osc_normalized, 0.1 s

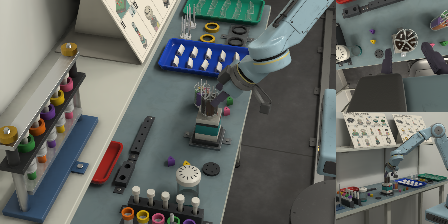R 465 323 156, 58 0 -81, 0 -100 0, 58. Camera 310 1399 1001, 19 -75 -63, -97 -25 0

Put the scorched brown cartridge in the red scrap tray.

[0.005, -0.002, -0.006, 0.000, 0.000, 0.000, -0.61]
